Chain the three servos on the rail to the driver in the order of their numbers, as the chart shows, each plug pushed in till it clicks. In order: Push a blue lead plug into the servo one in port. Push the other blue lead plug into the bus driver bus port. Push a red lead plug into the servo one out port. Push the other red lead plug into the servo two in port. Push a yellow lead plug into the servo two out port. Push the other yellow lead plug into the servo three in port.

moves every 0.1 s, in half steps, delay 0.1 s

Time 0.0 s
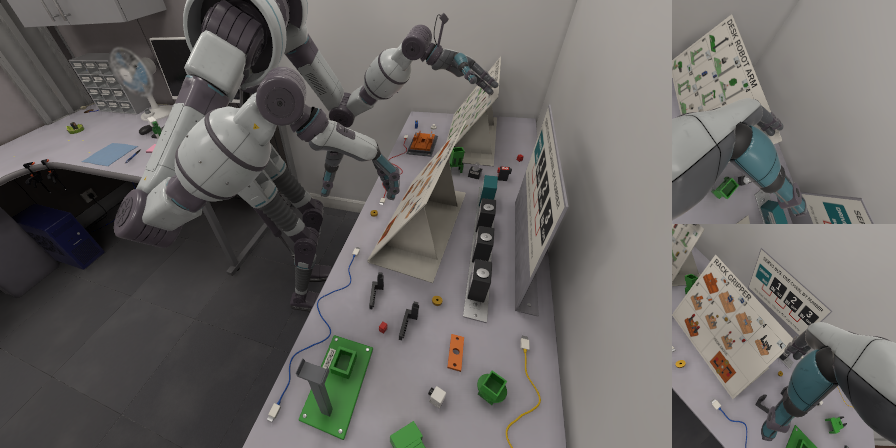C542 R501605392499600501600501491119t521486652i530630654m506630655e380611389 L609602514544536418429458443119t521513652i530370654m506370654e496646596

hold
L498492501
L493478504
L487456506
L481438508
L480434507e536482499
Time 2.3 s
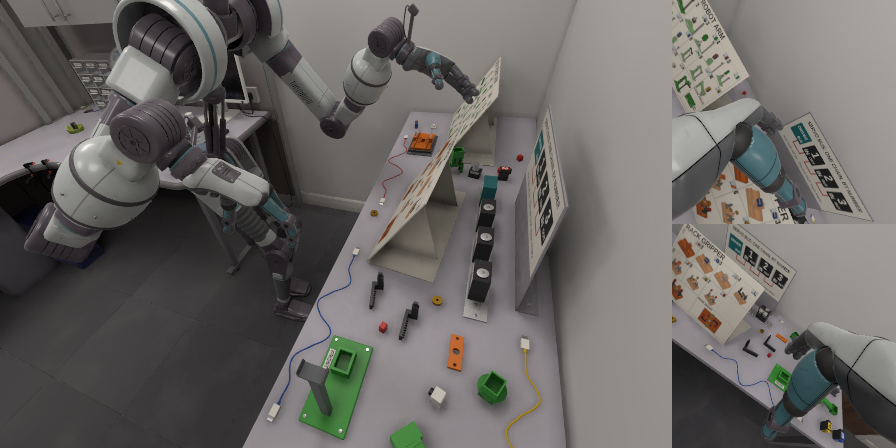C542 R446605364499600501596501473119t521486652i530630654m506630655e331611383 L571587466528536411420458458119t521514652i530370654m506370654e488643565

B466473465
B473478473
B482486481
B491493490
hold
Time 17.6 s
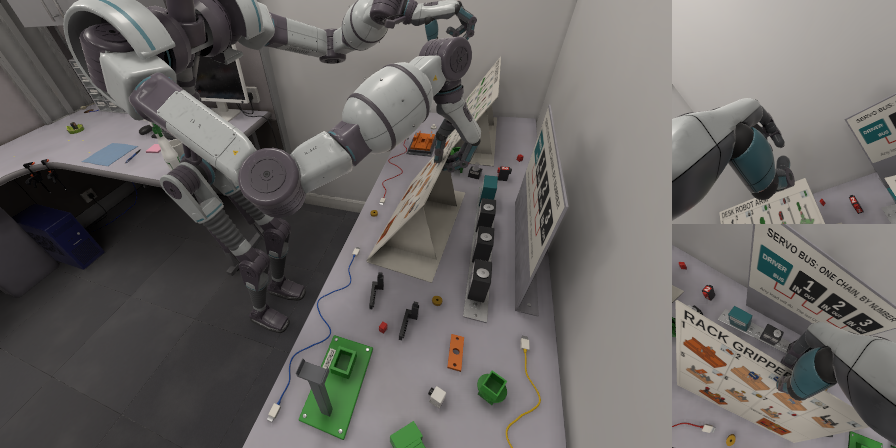C542 R558618435464591519581541457000t522553652i530572654m506573654e460588380 L587572513555582486420557520007t524462633i527422635m508446593e489588623

Rt504529485
Rt504528486
hold
R500500500
Rm500490495
hold
R500498500
R500490500
R498480501
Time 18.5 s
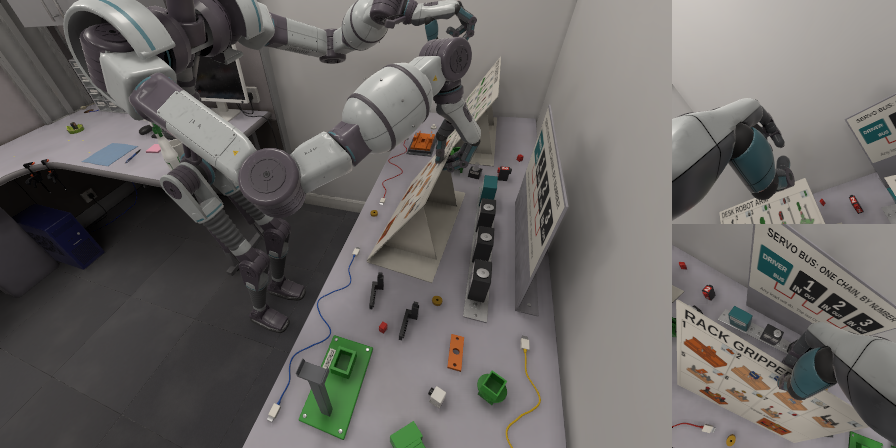C542 R558618435464591519581541457000t521555651i528572654m506572653e460589380 L587572513555582486420557520007t524462633i527422635m508446593e489588623

R497464502
R493450504e510470494
R484430508e510440475
R470416512e504408455
R455414507e493392440
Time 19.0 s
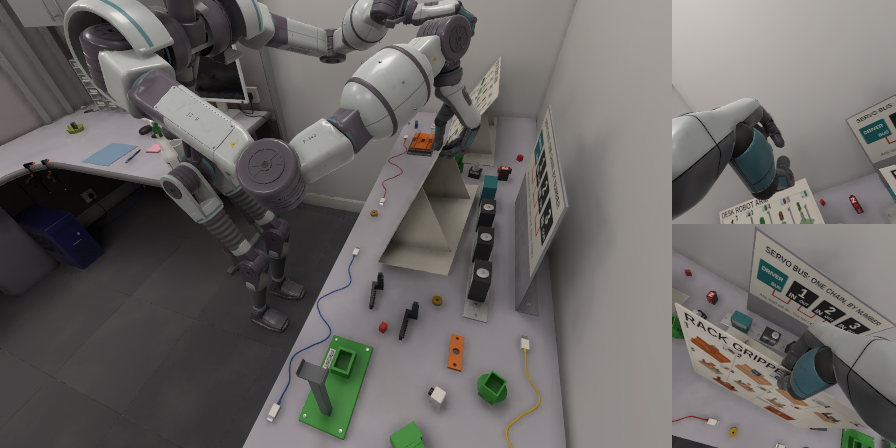C542 R556607436464591519581540457000t522554651i528572654m506572653e462583378 L587572513555582486420557520007t524462633i527422635m508446593e489588623

R441422497e480388430
R418440476501498502500e451400415
R396458455e427438411
R379476437e406478411
R374492428502498503500e394504415 L498500497502500499500
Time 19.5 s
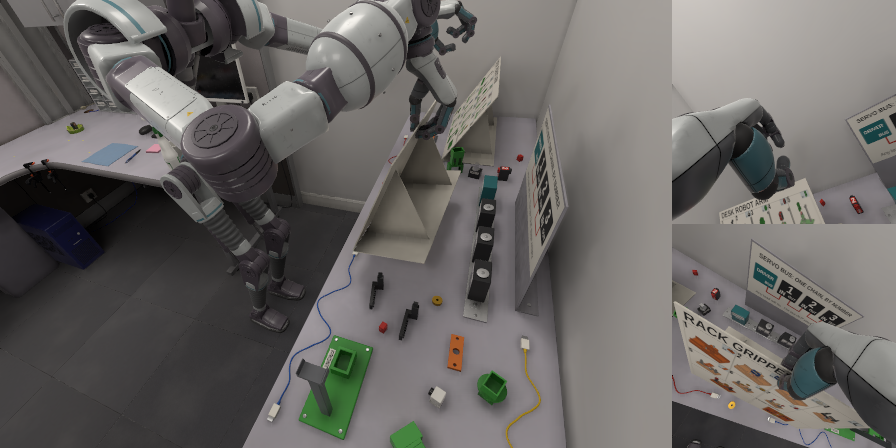C542 R537591431465592518582539458000t521554651i528572654m506572653e453559359 L587572514555582486420557520007t524462633i527422635m508446593e489588623

R374502424e385506419 L499500498
R376500424502496503500e376502424
R374504424e371500430
R372504425499496503500e362496436
R372504425e358490443
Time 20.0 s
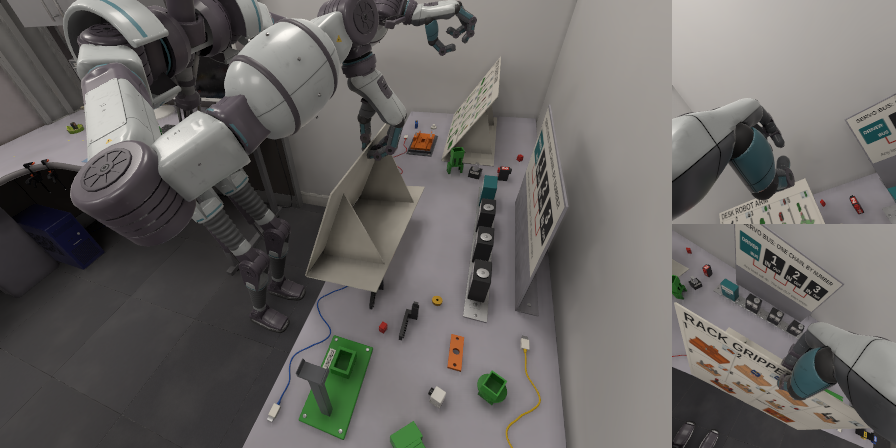C542 R506592412464592518583540460000t521554651i528571654m506572653e424560339 L587573513556582486421557520007t524462633i527422635m508446593e489588623

R374500424e349482451
R374504424500498504500e341478458
R373504422500496504500
R374504424
R374502424501496502500
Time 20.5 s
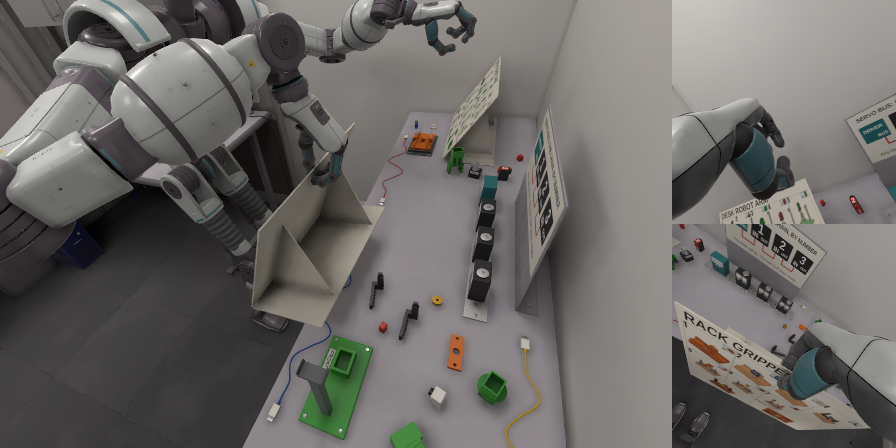C542 R475593394463592516583540462000t521554651i528571654m506572653e386555328 L587573513556582486421557520007t524462633i527422635m508446593e489588623

R376502424
R378502426501498502500
R385504431501498502500
R391508436
R394520437499498503500
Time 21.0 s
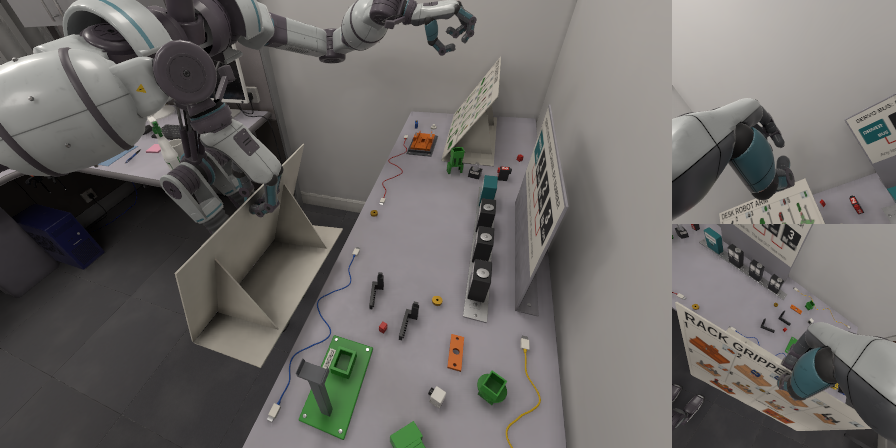C542 R445594376463592516584540464000t522555651i528572654m506572653e340541331 L587572513556582486421558520007t524462633i527422635m508446593e489588623

R393540435498498501500t503528486i501479491m500491497
R395566439e382428572
R405590447500498500500e409444562
R426610457e447464540
R446626470e482480516
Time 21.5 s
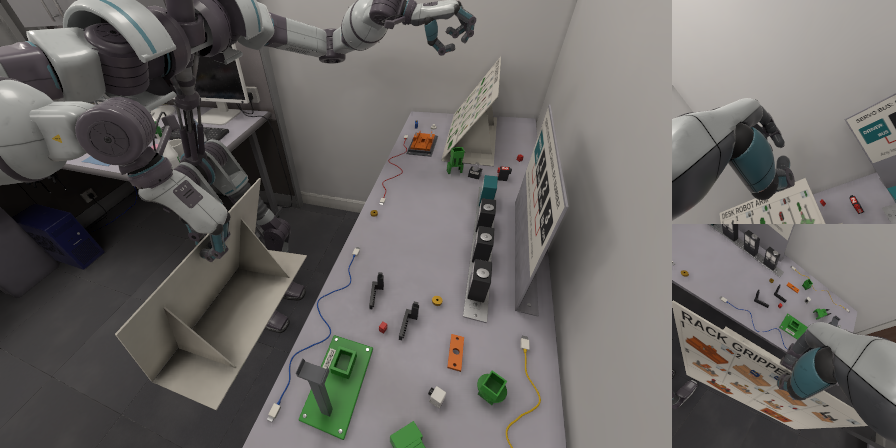C542 R420609361462591515585541465000t522554652i530571654m506572654e309523346 L587572514556582486421558520007t524462633i527422635m508446593e489588623

R462636481e507498496
R472640485e524514482
R476642489e535526473
R477642491500500500500e542536469
R480642494e550546466
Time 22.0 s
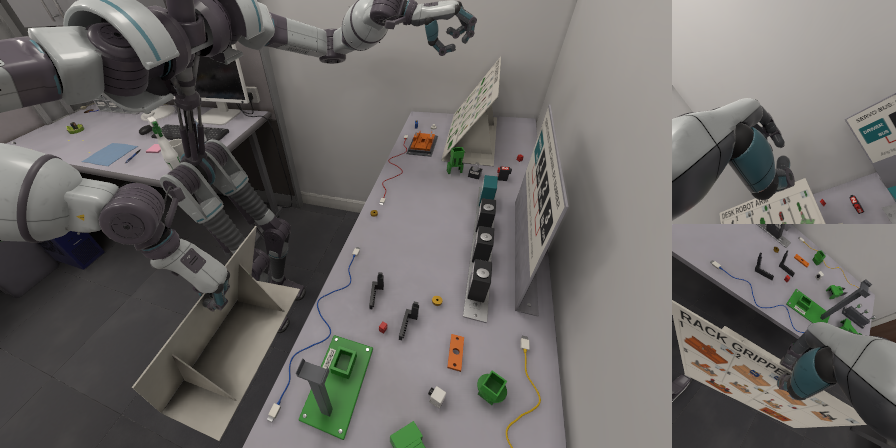C542 R411644356462591516584541466000t522554652i530571654m506572654e310523345 L587572513556582486421557520007t524462633i527422635m508446593e489588623

R483642496499498503500e553556464
R488642496499498503500
R489644498499500503500
R492644498500500504500
R493644500500500504500
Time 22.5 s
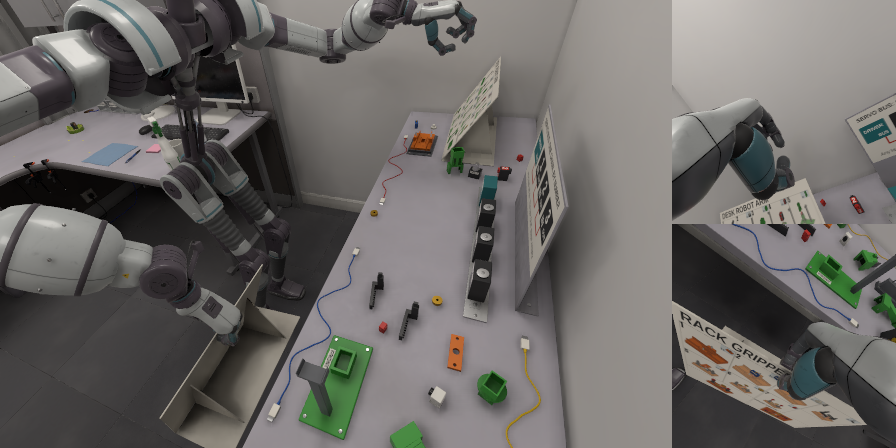C542 R406680355459590516583544466000t522554652i530571654m506572654e324537337 L587572513556582486421557520007t524462633i527422635m508446593e489588623

R496644500502500503500
R494644502500500504500
R497644502500500504500
R498642504502500506500i499480491m501490495e579598497
R498642501502500506500
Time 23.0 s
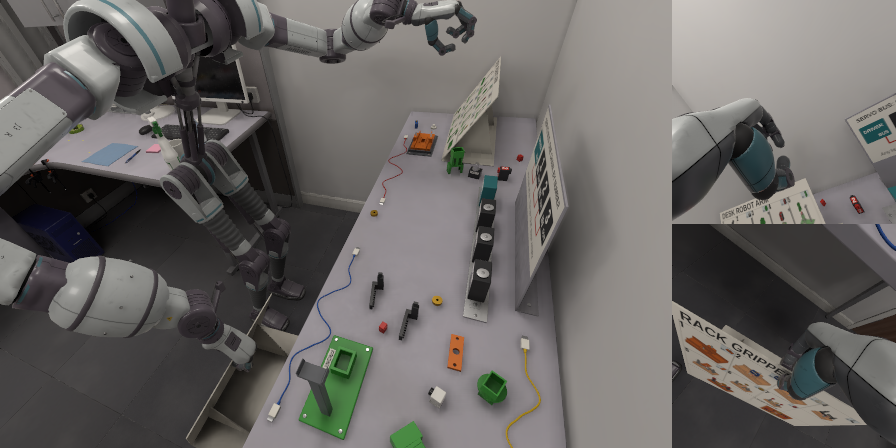C542 R404716355455588518581548467000t522554652i530571654m506572654e342560332 L587572513556582486421557520007t524462633i527422635m508446593e489588623

R500642500500500504500
R495644503500500504500
R495644503500500504500
R497642502502500506500e575610540
R496644500502500506500e582610548
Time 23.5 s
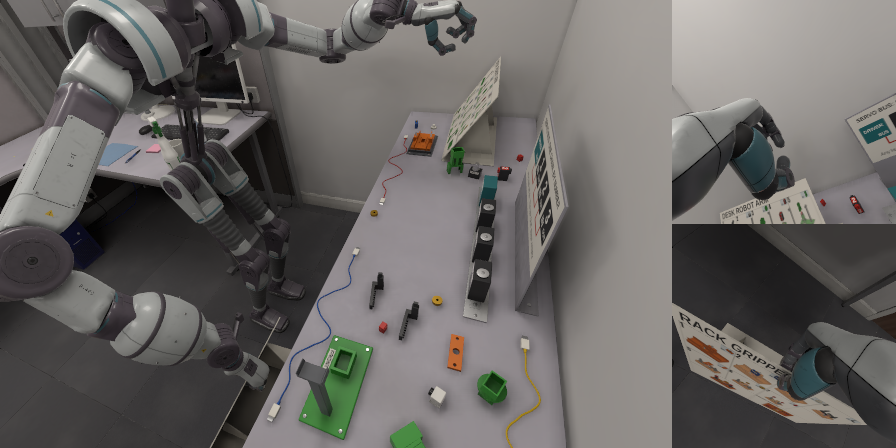C542 R402752356451585520578553468000t522554652i530571654m506572653e360586336 L587572513556582486421557520007t524462633i527422635m508446593e489588623

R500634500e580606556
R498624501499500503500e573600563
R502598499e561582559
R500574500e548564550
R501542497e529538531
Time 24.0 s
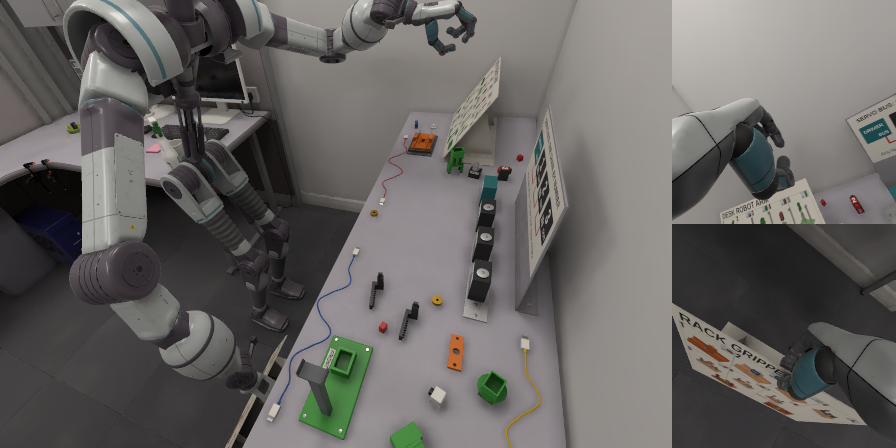C542 R402783357448583522577556469000t522554652i530571654m506572653e380611350 L587573513556582486421557520007t524462633i527422635m508446593e489588623

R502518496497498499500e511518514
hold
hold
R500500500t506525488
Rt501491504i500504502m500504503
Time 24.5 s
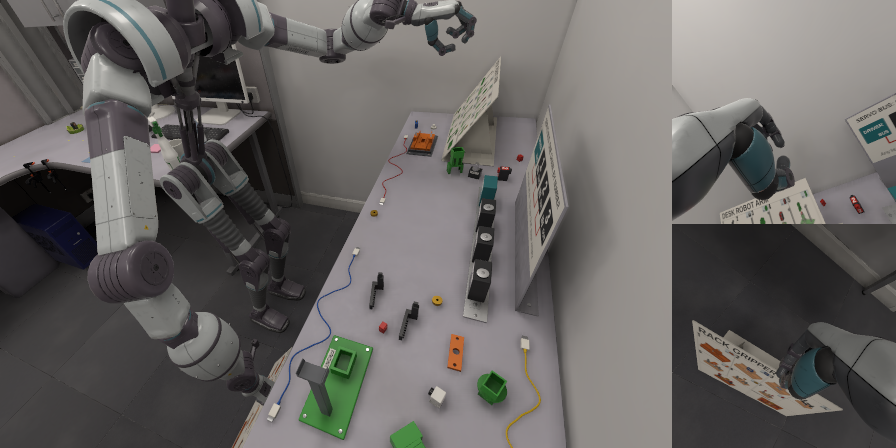C542 R402786356448583520577556469000t520559650i530569653m506568652e384616354 L587572513556582486421557520007t524462633i527422635m508446593e489588623

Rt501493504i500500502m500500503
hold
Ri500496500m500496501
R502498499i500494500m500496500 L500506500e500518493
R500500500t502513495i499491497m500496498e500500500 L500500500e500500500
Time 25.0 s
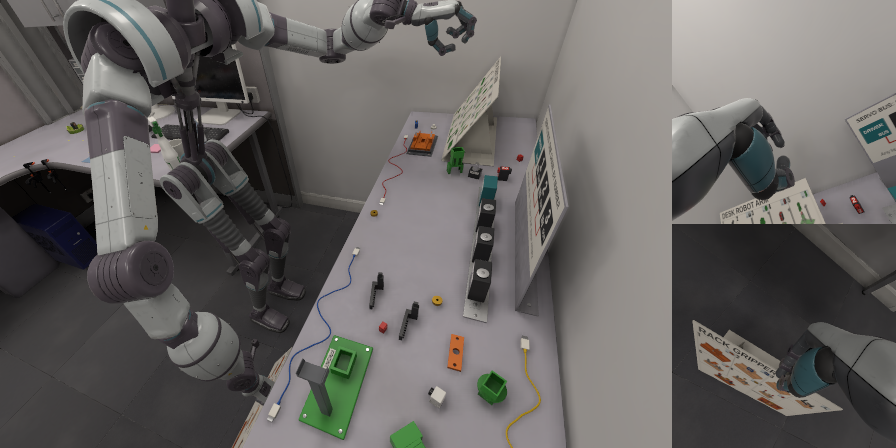C542 R402787356448583520577556469000t521552654i530568655m506567655e384616354 L587572513556582486421557520007t524462633i527422635m508446593e489588623

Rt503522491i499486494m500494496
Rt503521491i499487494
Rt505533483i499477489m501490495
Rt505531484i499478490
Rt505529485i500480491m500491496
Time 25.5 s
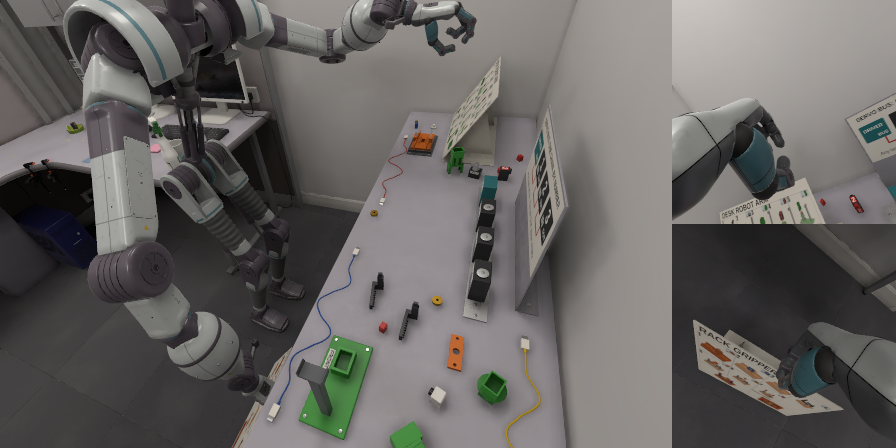C542 R401787356448583520577556469000t520556652i529566654m506564653e384616354 L587573513556582486421557520007t524462633i527422635m508446593e489588623

Rt503516492i502489496m500492496
Rt501493501i500516504m500488482
Rt496456507i491551506m502486461
Rt496436505i491565499m500491448
Rt495434500i493547495m498498458
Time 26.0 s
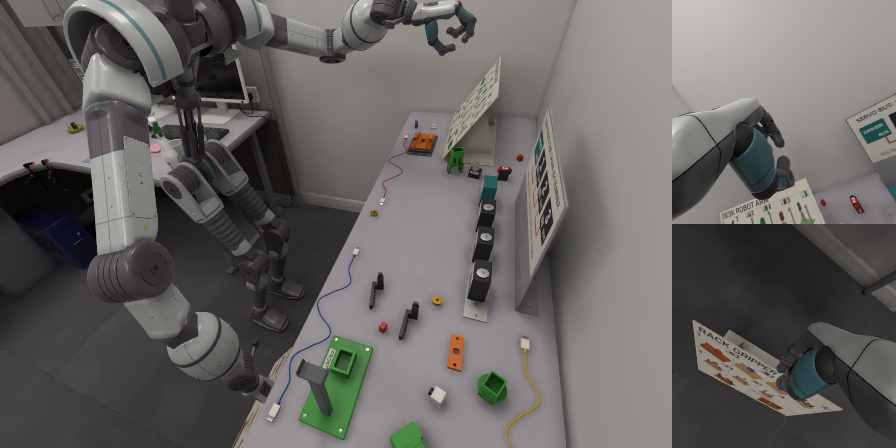C542 R402787356448583520577556469012t521540655i530594659m506551627e384616354 L587573513556582486421557520007t524462633i527422635m508446593e489588623

Rt502459496i495525494m501504481
Rt503480496i497508497m501501494
Rt502492498m501500494
R500498500t501503501i499499500m501501496
R504478500t500508501i499496501
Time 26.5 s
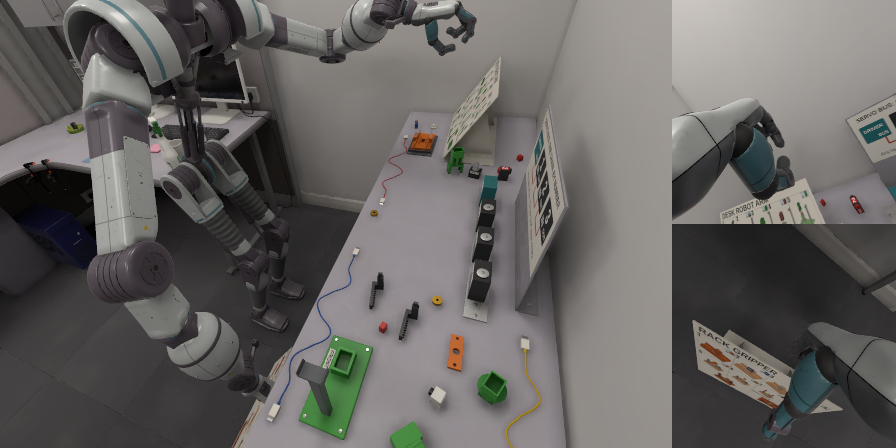C542 R401787356448583520577556469086t520486652i523629653m507555595e384616354 L587573513556582486421557520007t524462633i527422635m508446593e489588623

R511450498499500498500t500511501i499493501m501500499
R520406494500500496500t500512500i499492500
R526374493498500494500t501511500i500492500
R532354491497502492500t501512500i500493498m500499500e429388433
R532352494498502494500t501511500i500493499
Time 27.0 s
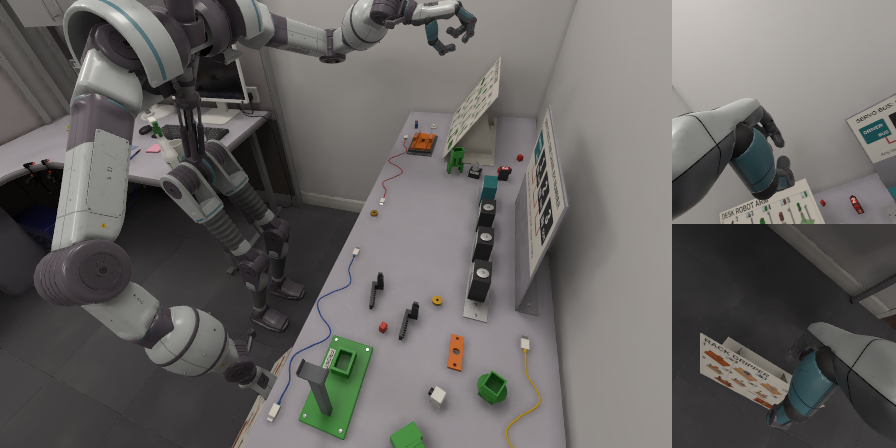C542 R406767355451585518579553468062t521502653i522615655m508555593e372603344 L587572513556582486421558520007t524462633i527422635m508446593e489588623

R533350496500500493500t500511496i499492500
R532350494501500494500t501511488i499490496
R531352497501500494500t502511483i500489490
R534352497500500496500t502508485i502490485e452402476
R532352501501500497500t501507491i503491485
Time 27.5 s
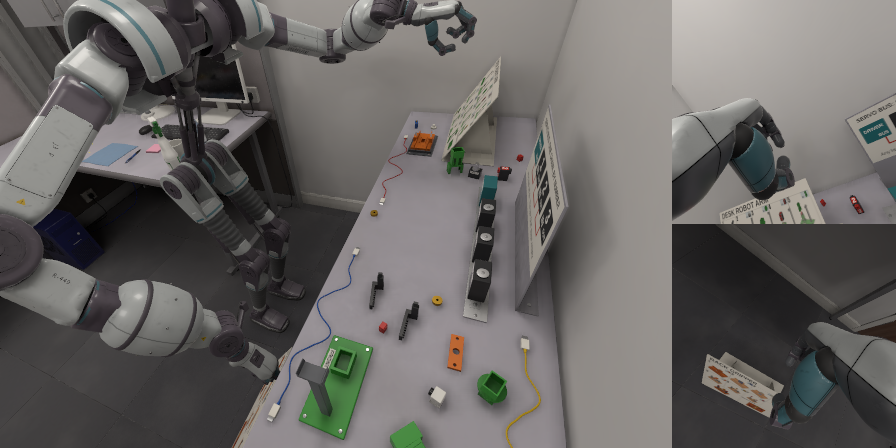C542 R415730353457589517582546467035t523521640i522599648m508554593e356577333 L587573513556582486421557520007t524462633i527422635m508446593e489588623

R533352503501502497500t501507496i503491490
R533352507t500509498i502491495
R532352510502500499500t500511499i501490499
R533352515t500505500i501490500
R532352517503500501500t500503500i500495500
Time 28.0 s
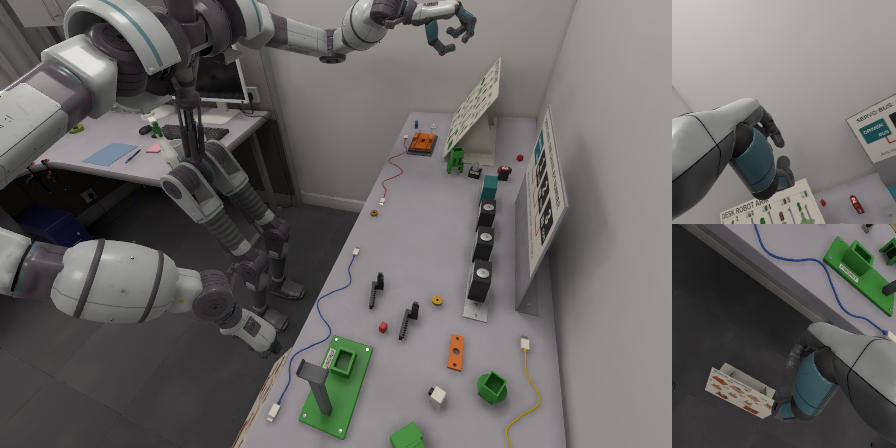C542 R424693354460590515584543466015t524534633i525584635m508554593e343556331 L587573513556582486421557520007t524462633i527422635m508446593e489588623

R534354521503502501500t500504500i500496500
R537356524500502500500t501499499i501496498m500500498
R547362534495500496500t500496500i500499500m500500499
R557372545492500491500t500498500i500499500
R566396553486500485500t500503500m500500501
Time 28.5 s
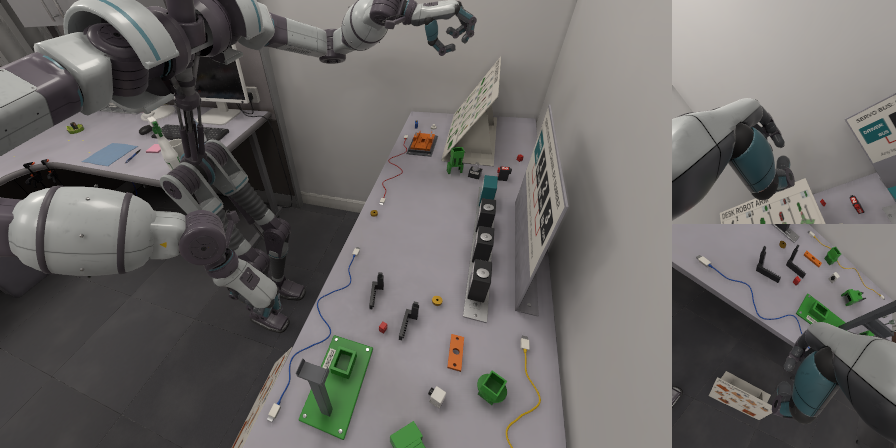C542 R434657360463592513585540465012t524534633i526578635m508554592e333544333 L587572513556582486421557520007t524462633i527422635m508446593e489588623

R572424561481500481500
R578452567476500477500i500497499
R581472572475500476500t501508497i502491496m500500497e580544480
R585486574477500474500t500501500i500501500m500501500
R588492575480500475500i499503501m500500501
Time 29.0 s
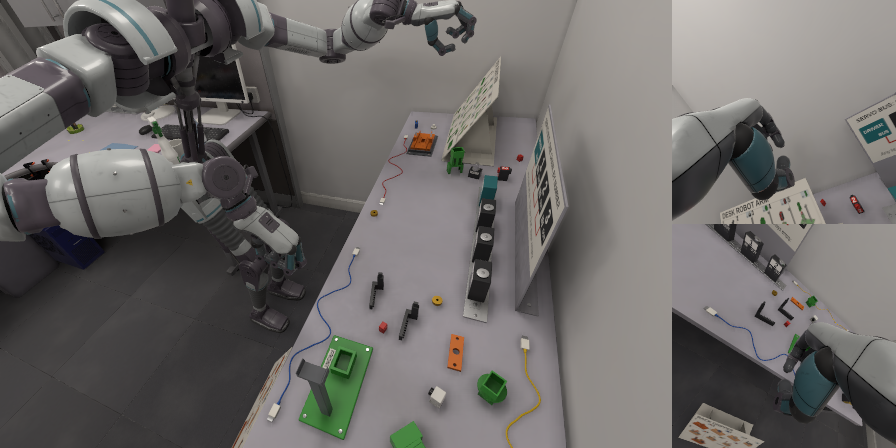C542 R453642375480598496590516459003t525540632i527573633m508554591e342548330 L587572513556582486421557520007t524462633i527422635m508446593e489588623

R586502576486500478500
R588506572491500482500m500500501
R589512569499500487500e615560503
R588516568505500490500e610554509
R587524566511500491500e598548514
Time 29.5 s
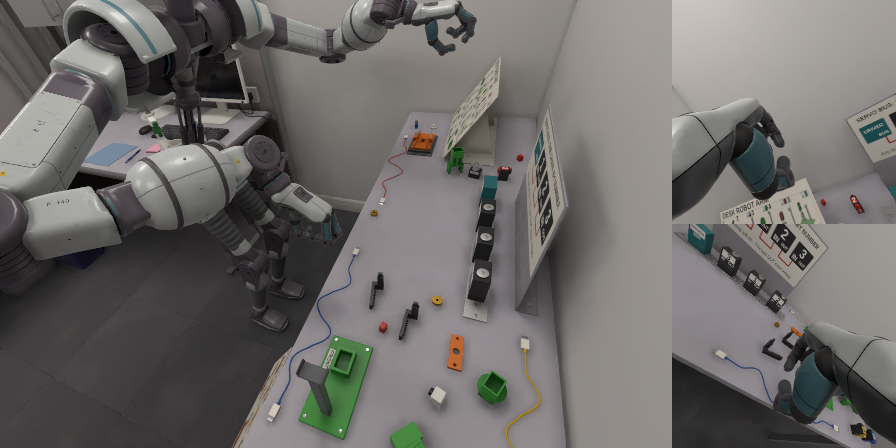C542 R475643392496599488591499458008t524538633i526578635m508554593e370564329 L587573513556582487421557520007t524462633i527422635m508446593e489588622

R583532564514500491500e587550518
R572542554515498493500
R558552544511498495500
R539558528507500496500
R521564515505500497500
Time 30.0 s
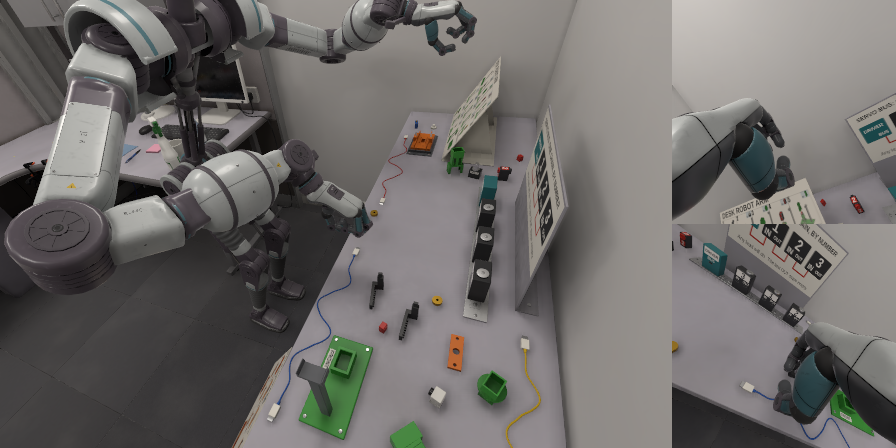C542 R493653406501600498591499458008t524538633i526578635m508554593e390576333 L587572513556582486421557520007t524462633i527422635m508446593e489588622

R506570506e505528511
R501570502e502526511
R499558498e501522509
R499542498e497518507
R500522500
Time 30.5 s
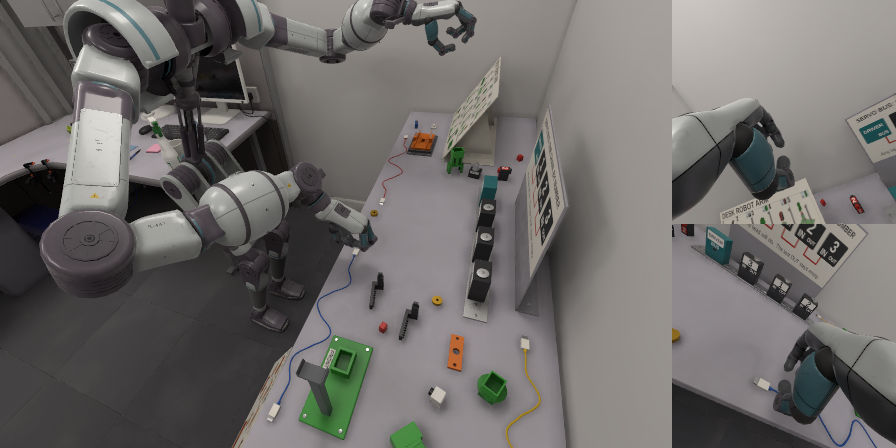C542 R495668407501600499591499458008t524538633i526578635m508554593e393584336 L587573513556582486421557520007t524462633i527422635m508446593e489588623

R498510501
hold
hold
hold
R500502500
R500506500
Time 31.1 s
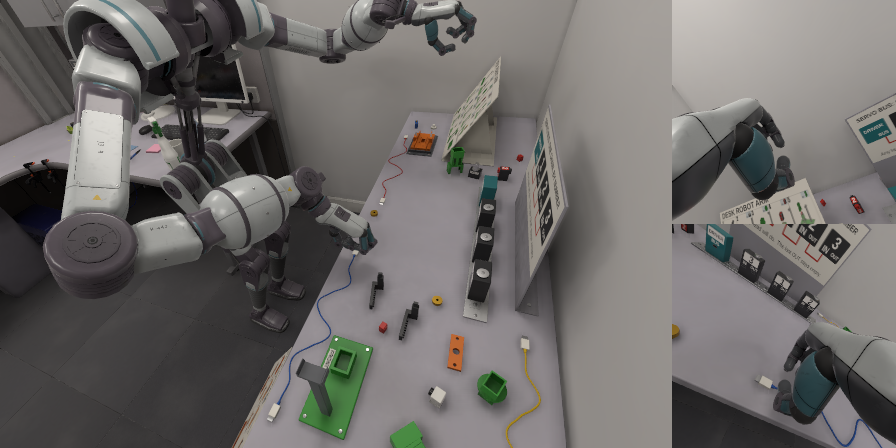C542 R495670407502600500591498458008t524538633i526578635m508554593e393585337 L587572513556582486421557520007t524462633i527422635m508446593e489588623

R499510498
R497510499
R497510499500498500500
R498512501
R499512498
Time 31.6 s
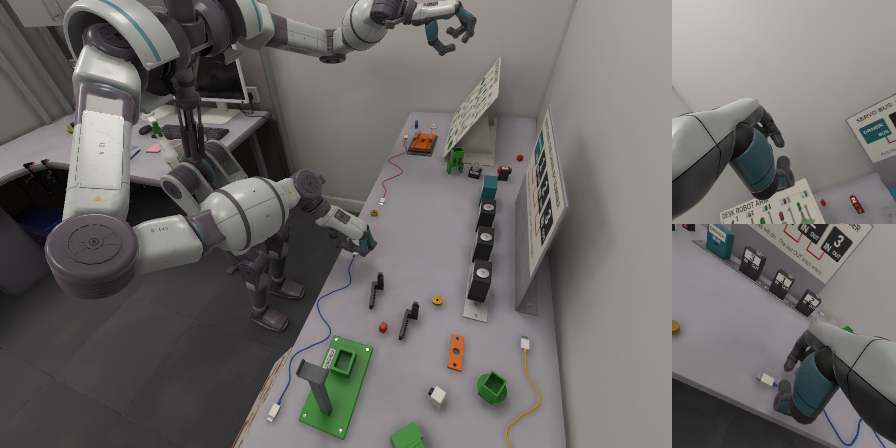C542 R495673407502600500591498459008t524538633i526578635m508554593e393586337 L587572513556582486421557520007t524462633i527422635m508446593e489588623

R499512498
R499512498
R497512499
R498512501
R497510499500498500500
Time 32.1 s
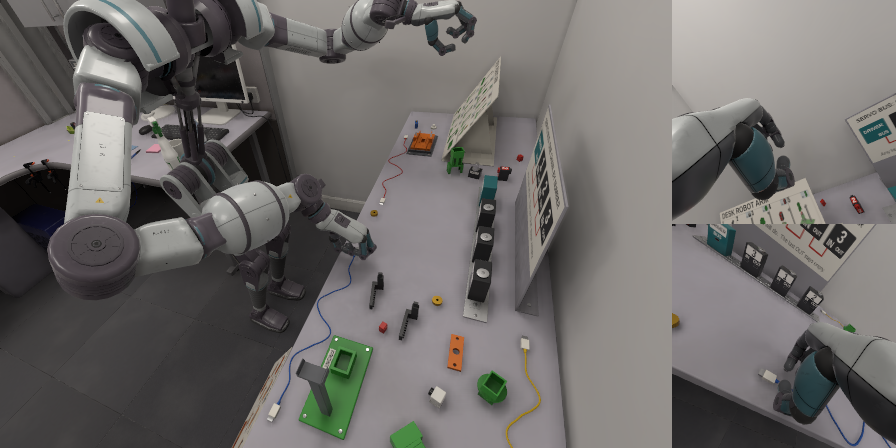C542 R494676407502600500591498459008t524538633i526578635m508554593e392587338 L587573513556582486421557520007t524462633i527422635m508446593e489588623

R498512501
R499512498
R500512500
R499510498
R500510500
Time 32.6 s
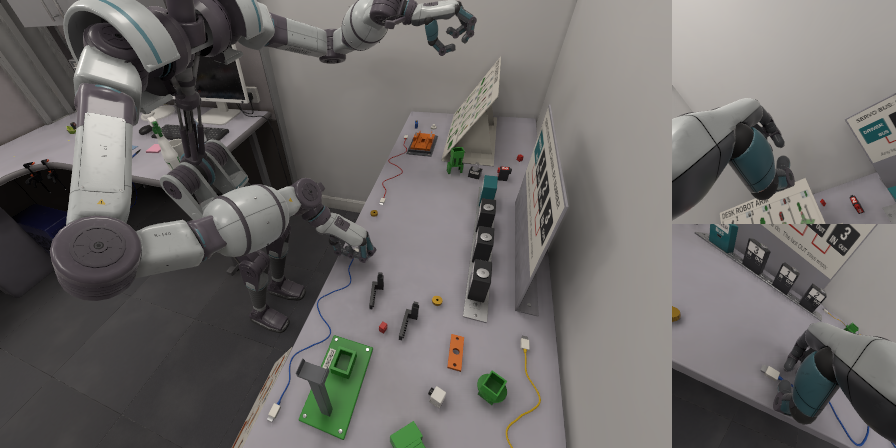C542 R494678407501600500591498459008t524538633i526578635m508554593e392589338 L587572513556582486421557520007t524462633i527422635m508446593e489588623

R500512500e506500501
R500512500
R500512500
R500512500
R500500500
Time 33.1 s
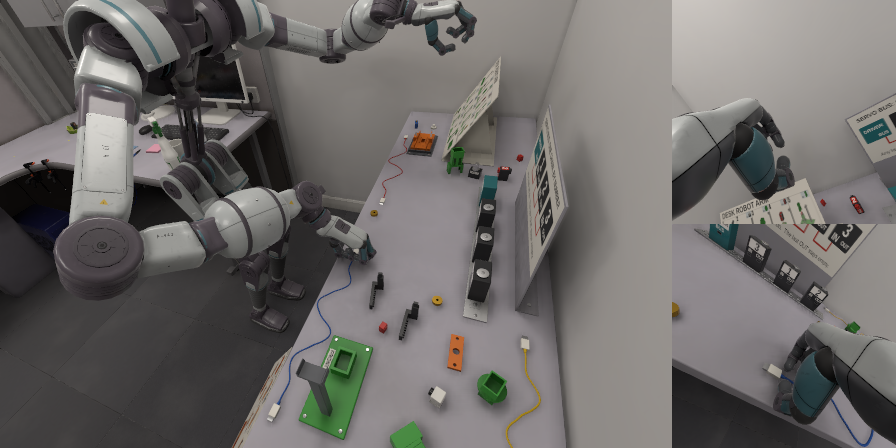C542 R494681407502600499591498459008t524538633i526578634m508554593e392589338 L587572513556582486421557520007t524462633i527422635m508446593e489588623

Rt500500501i500500501
hold
R500500500i500500501
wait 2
Rt500503500i500497500
Rt500505500i501495500
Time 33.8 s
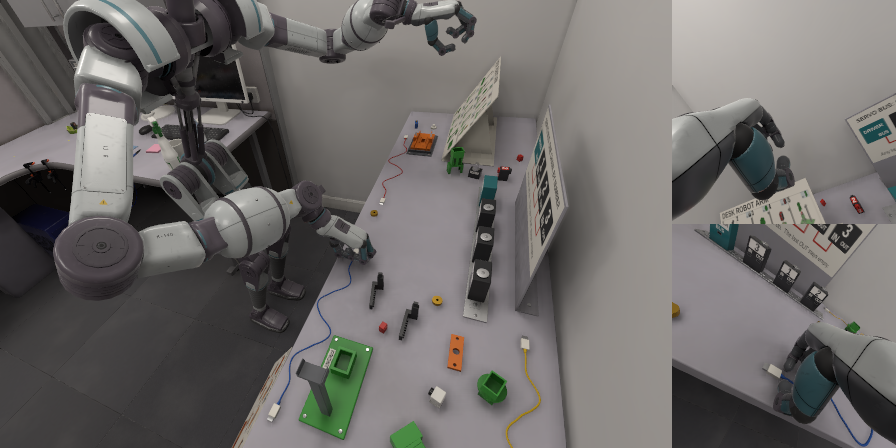C542 R494680407502600500591498459008t524538633i526578635m508554593e392589338 L587572513556582486421557520007t524462633i527422635m508446593e489588623

hold
Rt500504500i501495500
Rt500503500i500495500
Rt500503500i500495500
R500502500t500503500i500495500
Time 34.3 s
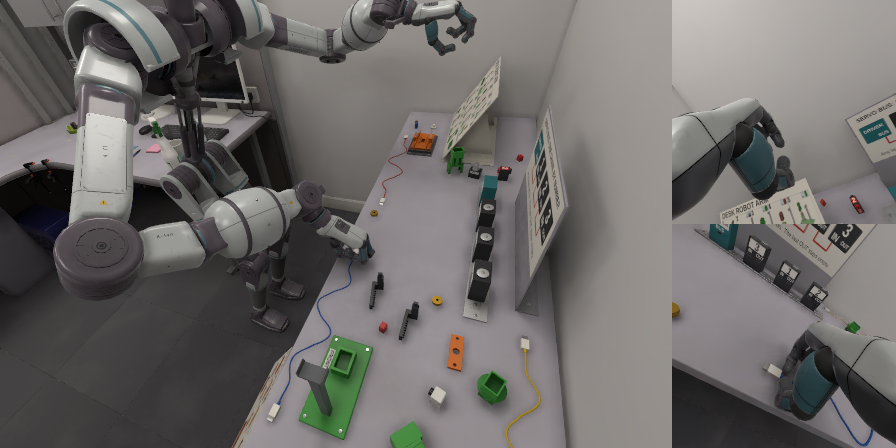C542 R494680407502600500591498459000t524544633i527571635m508554593e392589338 L587572513556582486421557520007t524462633i527422635m508446593e489588623

Rt500504500i501496500
Rt500504500
Rt500499500i500500501
Rt500503498i500497499m500500499
Ri500496498m500500496
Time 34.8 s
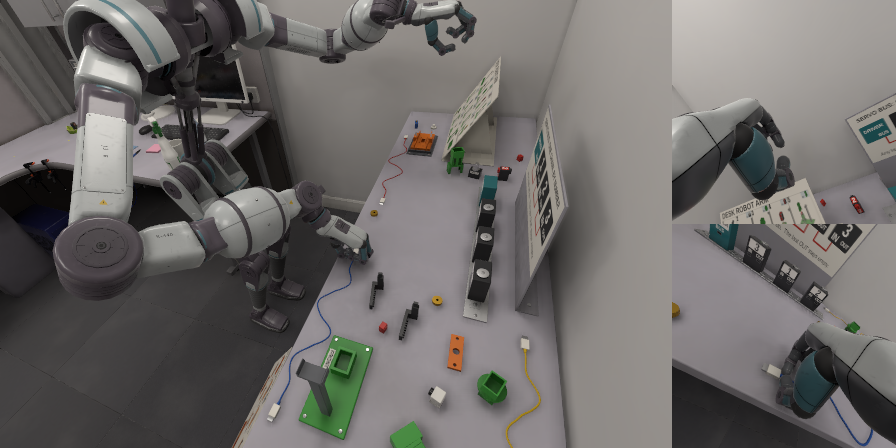C542 R494680407502600500591498459000t524547634i528567635m508554593e392589338 L587572513556582486421557520007t524462633i527422635m508446593e489588623

hold
Rm500500496
Rm500500497
hold
Rm500500498
R500500500
